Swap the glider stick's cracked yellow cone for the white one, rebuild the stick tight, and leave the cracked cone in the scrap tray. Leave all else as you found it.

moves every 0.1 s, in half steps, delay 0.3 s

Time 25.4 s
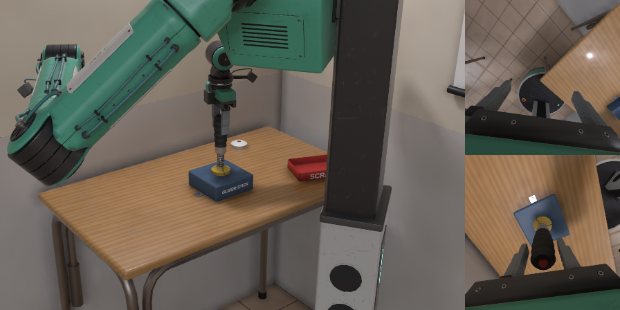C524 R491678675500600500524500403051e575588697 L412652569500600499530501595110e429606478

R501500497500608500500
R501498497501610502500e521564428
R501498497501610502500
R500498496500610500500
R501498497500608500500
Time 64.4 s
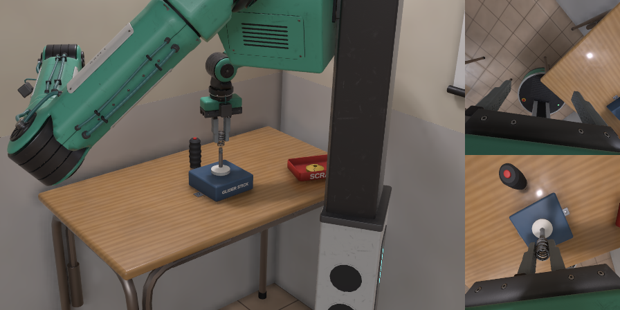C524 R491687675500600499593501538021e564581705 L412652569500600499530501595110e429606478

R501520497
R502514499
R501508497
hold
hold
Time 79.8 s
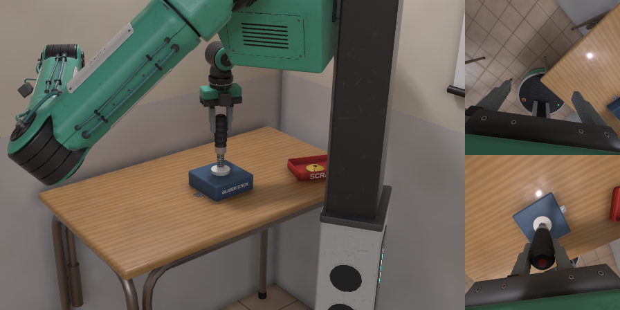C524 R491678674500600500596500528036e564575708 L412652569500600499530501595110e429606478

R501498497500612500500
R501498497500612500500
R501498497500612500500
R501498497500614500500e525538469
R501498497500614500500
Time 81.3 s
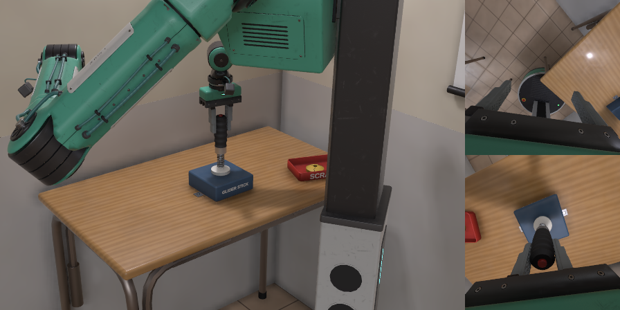C524 R491678675501600500407501463036e582605680 L412652569500600499530501595110e429606478

R497498495499614503500
R495498496499610503500e473556401
R495498496499604503500
R496498497499596503500
R496498497499570503500
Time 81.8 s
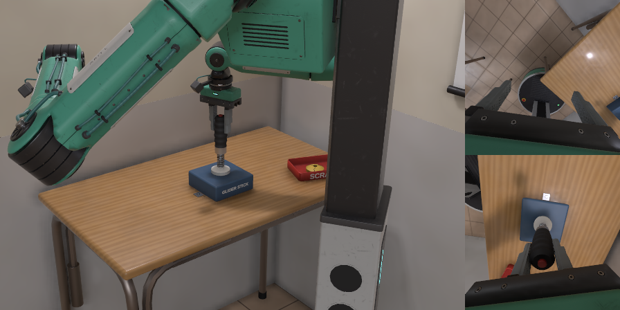C524 R492678675501600500422501562036e581622654 L412652569500600499530501595110e429606478

R496498497501534502500e483512473
hold
hold
hold
R496498497501498502515
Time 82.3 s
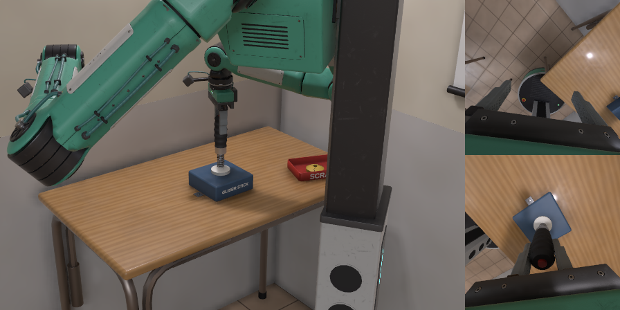C524 R492679675501600499472501596036e575631635 L412652569500600499530501595110e429606478

hold
R496498497
hold
R499496498501480502500
R502496499500446500500
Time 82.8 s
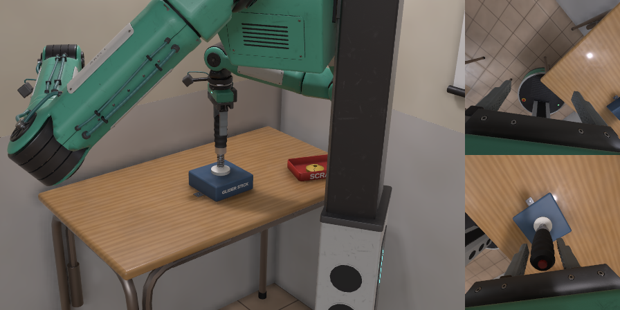C524 R491679674501600500472501596051e575631635 L412653569500600499530501595110e429606478

R502498499500418500500
R502500499500398500500e531454599
R502500499500390500500
R502498499500388500500
R504498498500388500500
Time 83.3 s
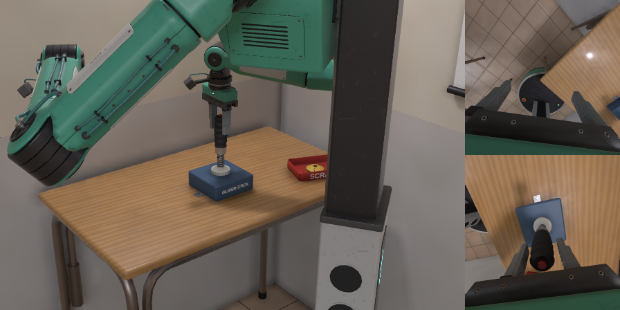C524 R491678674501600500426500567051e580624650 L412652569500600499530501595110e429606478

R503498496500386500500
R503498496500388500500e493434594
R502496499500390500500
R502498499499390498500
R502498499497388499500
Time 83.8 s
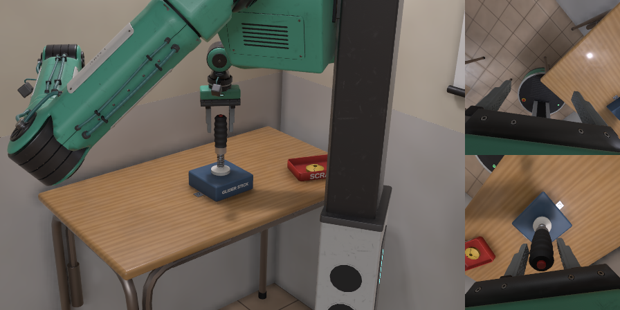C524 R491678674500600501405501469051e582608676 L412652569500600499530501595110e429606478

R502498499498388501500
R501498497500390500500
R501496497500388500500
R501496497500388500500
R503498496500388500500
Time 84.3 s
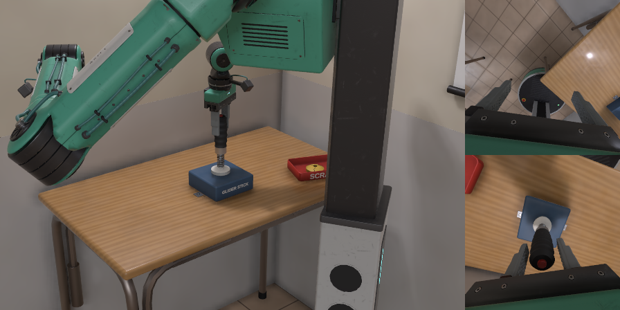C524 R491679675500600500468500405051e578595691 L412652569500600499530501595110e429606478

R504498498500388500500
R502498499500388500500
R501498497500388500500
R501498497500388500500
R501496497500386500500
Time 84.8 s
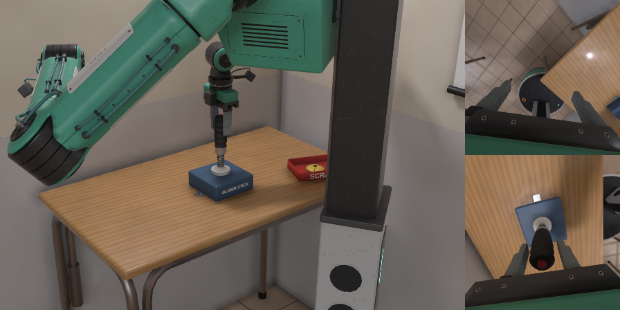C524 R491678675500600500573500432051e569581703 L412652569500600499530501595110e429606478

R503496496500394500500
R503498496500406500500
R502498499500430500500
R502498499500466500500
hold
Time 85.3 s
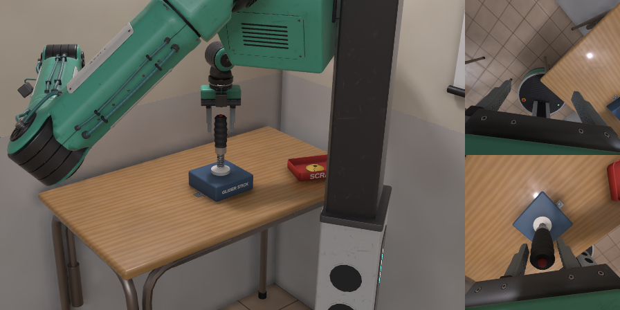C524 R491678674500600500599500516051e565577707 L412652569500600499530501595110e429606478

hold
R501498497
R501498497500500500460
R501498497500500500460
R501498497500500500460
R501498497500500500490
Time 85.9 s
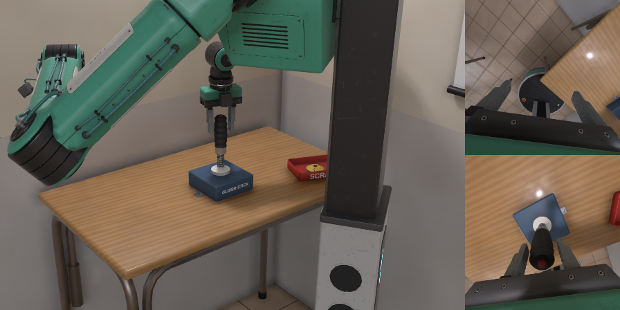C524 R491678675500600500592500538051e564575708 L412652569500600499530501595110e429606478

R501498497500520500490
R501498497500554500490
R501498497500584500500e514518488
R501498497500602500500
R501498497500610500500
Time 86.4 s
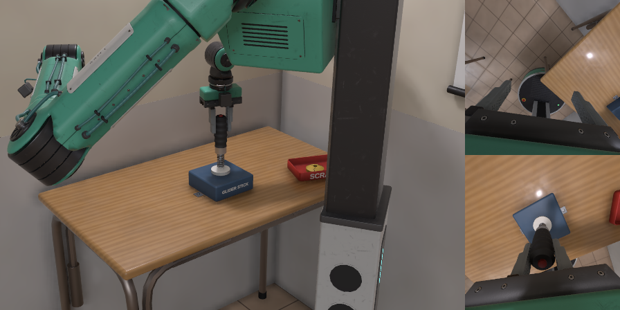C524 R491678674500600500596500528036e564576707 L412652569500600499530501595110e429606478

R501498497500614500500
R501498497500612500500
R501498497500612500500e524532476
R501498497500612500500
R501498497500614500500
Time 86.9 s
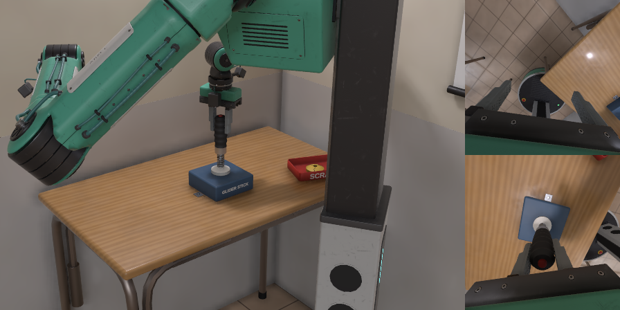C524 R491678675500600500578500437036e569581703 L412652569500600499530501595110e429606478

R501498497500614500500
R501498497500612500500
R500498496500614500500e529556447
R500498496500614500500
R500498496501612502500
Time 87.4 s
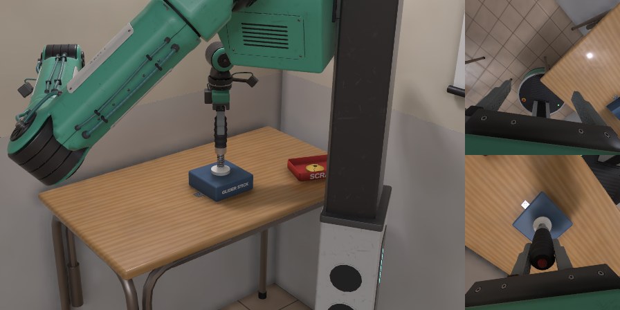C524 R491679675500600500486500401036e576591695 L412652569500600499530501595110e429606478

R500498496501614502500
R500498496500614500500
R498498496500610500500
R498498496500612500500
R498498496500614500500
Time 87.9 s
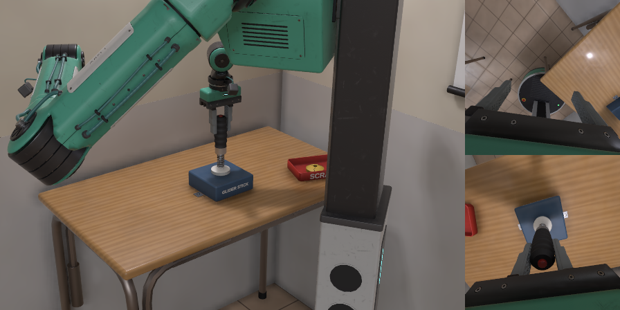C524 R491679675500600500407501463036e582607676 L412652569500600499530501595110e429606478

R498498496501614502500
R496498497501612502500
R496498497499606503500e469552406
R496498497499596503500
R496498497501570502500
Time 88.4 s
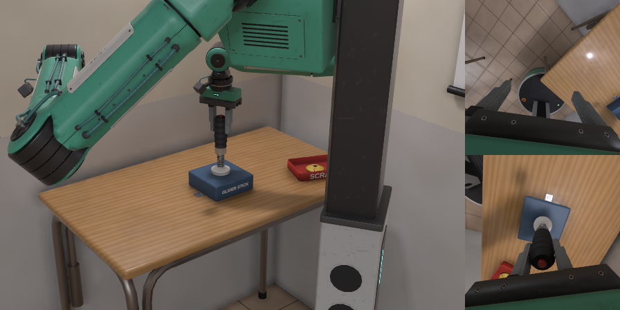C524 R492679675501600500421501562036e580624650 L412652569500600499530501595110e429606478

R496496497501532502500
hold
hold
R496496497501500502515
hold
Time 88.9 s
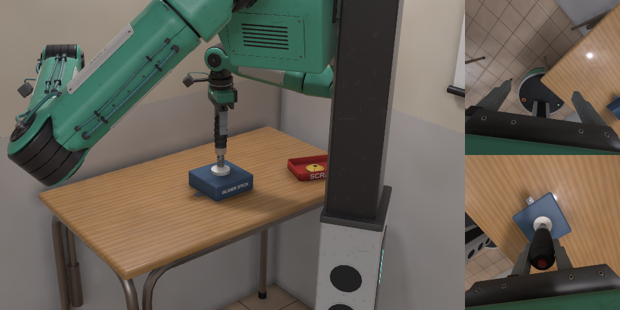C524 R492679675501600500471501596036e575630637 L412652569500600499530501595110e429606478

R496498497
hold
R501498497500492500500
R502498499500462500500e514484540
R502498499500430500500
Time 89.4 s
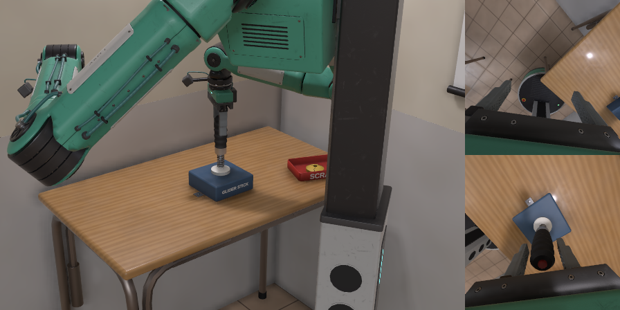C524 R491679674501600500472500596051e575630636 L412652569500600499530501595110e429606478

R503498501500406500500
R502498499500394500500e525450600
R502498499500390500500
R504498498500388500500
R504498498498388501500
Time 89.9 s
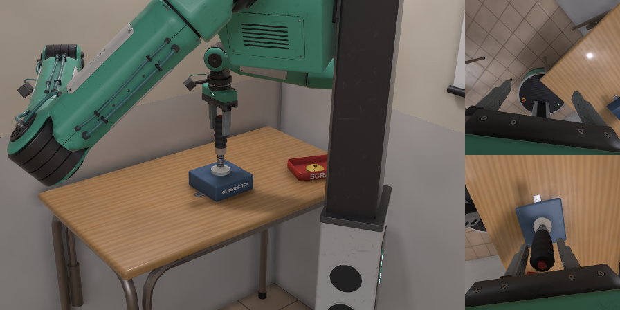C524 R491679674501600500425501567051e581622654 L412652569500600499530501595110e429606478

R503498496498390501500e494436593
R501498497500388500500
R502498499500388500500
R502498499500390500500
R501496497500390500500
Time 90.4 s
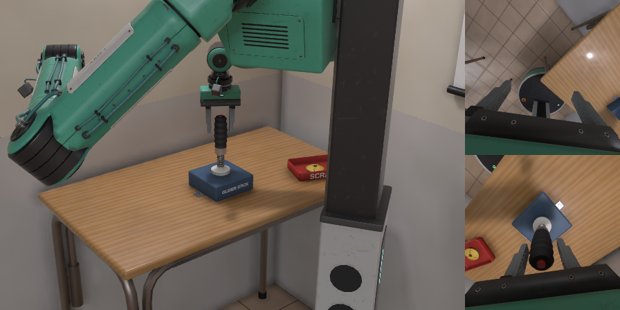C524 R491679674500600500405500469051e582605679 L412652569500600499530501595110e429606478

R503496496500386500500
R501498497500388500500
R502498499500388500500
R502498499500388500500
R503498496500388500500
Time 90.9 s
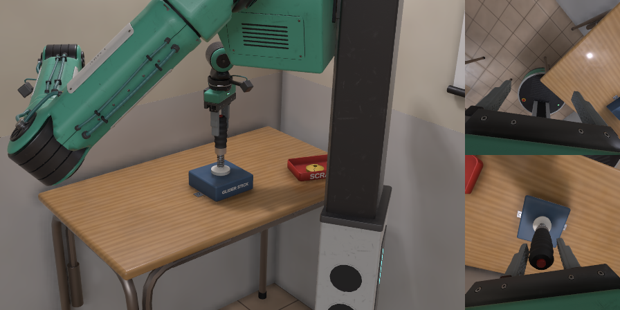C524 R491679674500600501478501402051e575590696 L412652569500600499530501595110e429606478

R503498496500390500500
R501496497500388500500
R502496499500388500500
R502498499500388500500
R502498499500388500500
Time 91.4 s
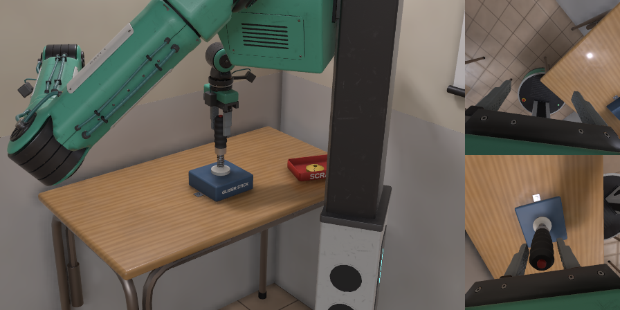C524 R491679674499600500566501425051e569582703 L412652569500600499530501595110e429606478

R501498497500398500500
R501498497500414500500
R503498496500448500500
R501496497500482500500
hold
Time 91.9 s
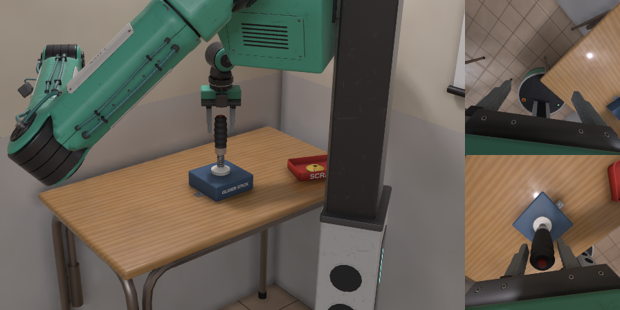C524 R491679675500600500599500516051e564576707 L412652569500600499530501595110e429606478

hold
R503498496500500500460
R504498498500500500460
R502498499500500500460
R502498499500500500490
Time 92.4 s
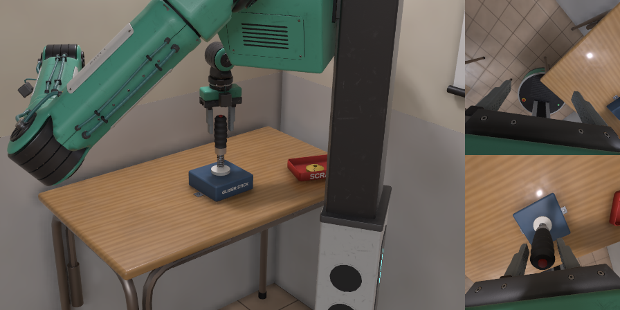C524 R491679674500600499593500538051e564575708 L412652569500600499530501595110e429606478

R502498499500506500490
R502498499500532500490
R502498499500560500500
R502500499500584500500
R502500499502600499500e517524485
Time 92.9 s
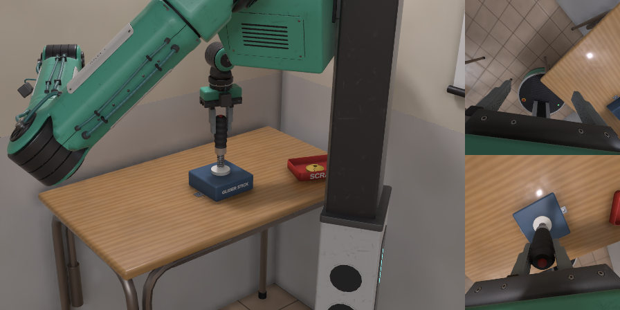C524 R491679674500600499594500534036e564575708 L412652569500600499530501595110e429606478

R502500499502604499500
R502500499500606500500
R502500499500606500500
R501500497500606500500
R501500497500606500500e522538473
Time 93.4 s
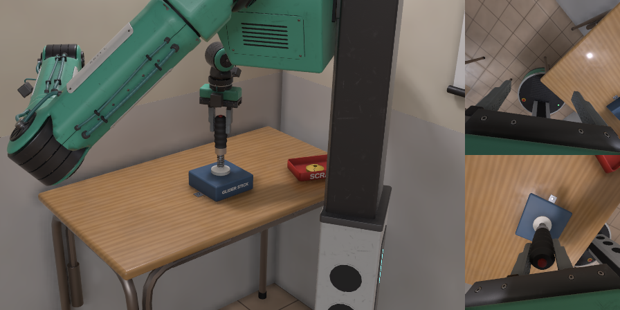C524 R491679674500600500589500454036e568580704 L412652569500600499530501595110e429606478

R501500497500606500500
R501500497500606500500
R503500496500606500500
R503500496500606500500
R500500496500604500500
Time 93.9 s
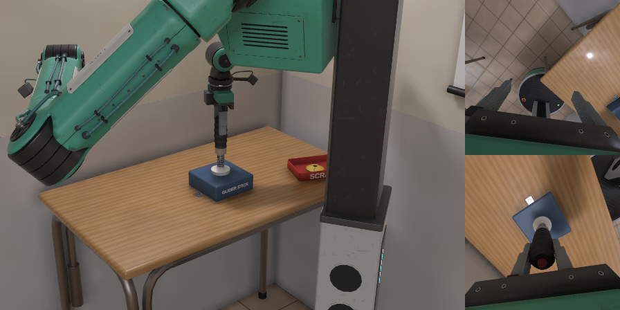C524 R491679675500600500511500401036e574588698 L412652569500600499530501595110e429606478

R500500496500606500500
R500500496500606500500e521564433
R500500496500604500500
R500498496500604500500
R499498494500606500500
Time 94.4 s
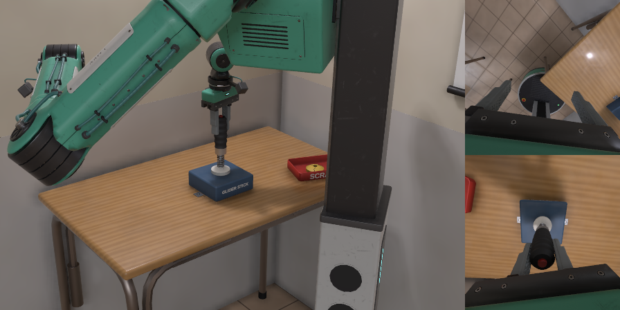C524 R491679675500600500424501435036e581601684 L412652569500600499530501595110e429606478

R497498495498604501500
R497498495498594501500
R497498495501580502500
R497498495501572502500
R495498496499570503500e484536439
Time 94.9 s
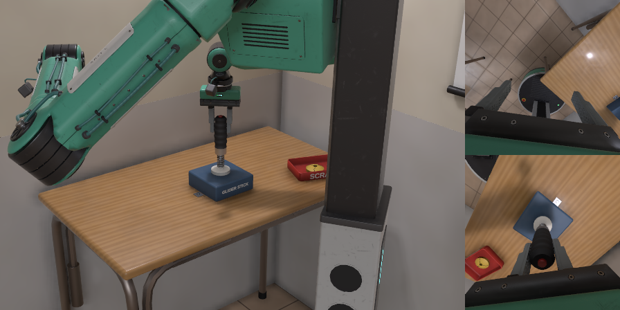C524 R492679675501600500403501525036e583617663 L412652569500600499530501595110e429606478

R495498496499568503500
R495498496499566503500
R495498496499568503500
R496498497501566502500e473528440
R497498499501544502500
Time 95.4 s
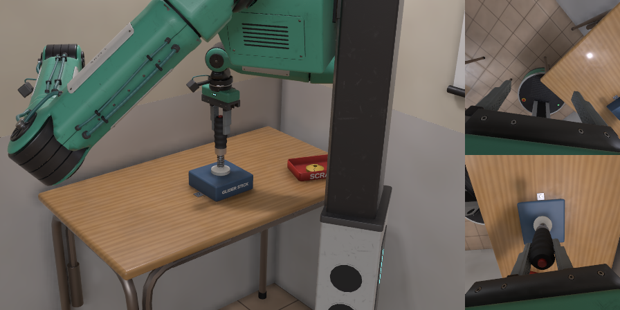C524 R492679675501600500434501575037e580624650 L412652569500600499530501595110e429606478

R499498498500520500500
R500498500500508500500
hold
hold
hold
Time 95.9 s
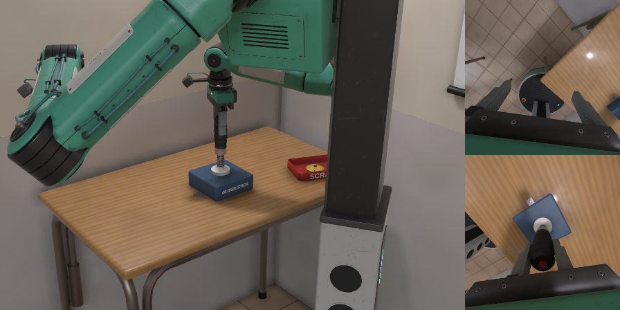C524 R491679674501600500470501595037e576629639 L412652569500600499530501595110e429606478

R502498499500504500540
R502498499500504500540
R501500497501502502532
hold
hold
R502498499
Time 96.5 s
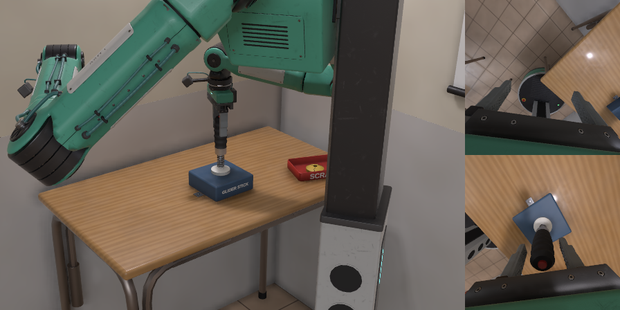C524 R491679674501600500471501596070e576629638 L412652569500600499530501595110e429606478

R502492499500498500500
R502480499500494500500
R502458499500488500500
R502434499500482500500
R500416496501478502500e504488538
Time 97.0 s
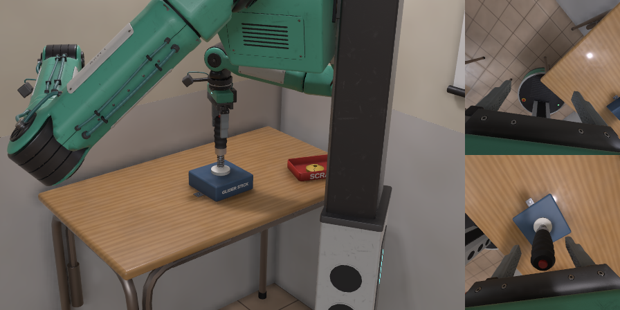C524 R491677674500600500469500595080e576629639 L412652569500600499530501595110e429606478

R495410491505478509500e508486537
R484420479506478512500
R470438459507476514500
R457458443507478514500
R450474434507484514500
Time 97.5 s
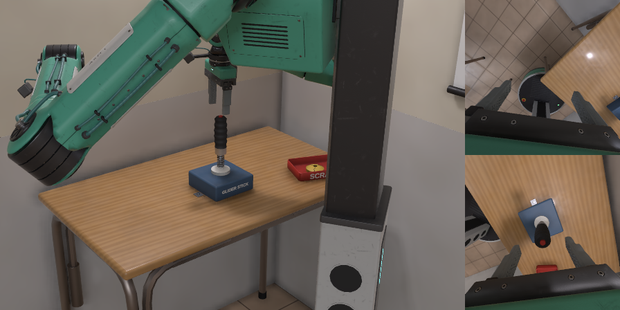C524 R490659674496600502454496589080e578627645 L412653569500600499530501595110e429606478

R454484443507490514500e480512488
R468490460507494514500e494506489
R484492479504498512500
R497496490501498506500
R501498497
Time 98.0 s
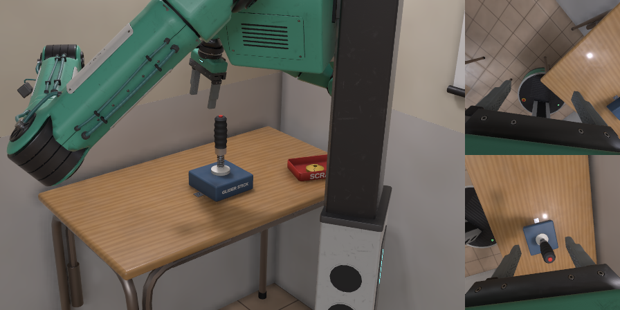C524 R478651660483598508442483580080e574629645 L412652569500600499530501595110e429606478

hold
hold
hold
hold
hold
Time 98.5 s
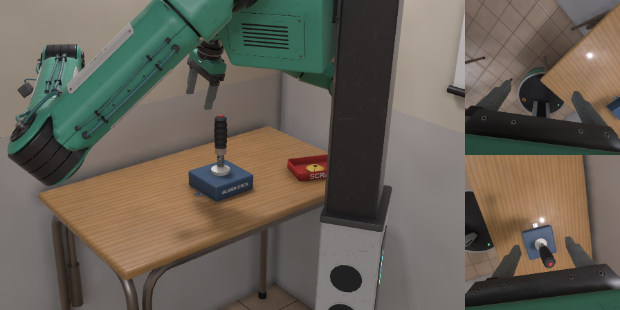C524 R477650658479597509442480579080e575629643 L412652569500600499530501595110e429606478

hold
hold
hold
hold
hold
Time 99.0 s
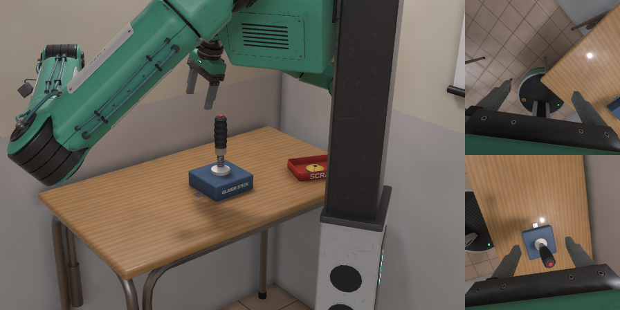C524 R477650658479597509442480579080e575629643 L412652569500600499530501595110e429606478

hold
hold
hold
hold
hold
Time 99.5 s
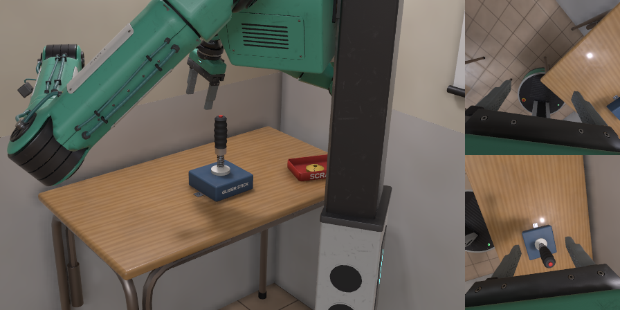C524 R477650658479597509442480579080e575629643 L412652569500600499530501595110e429606478

done
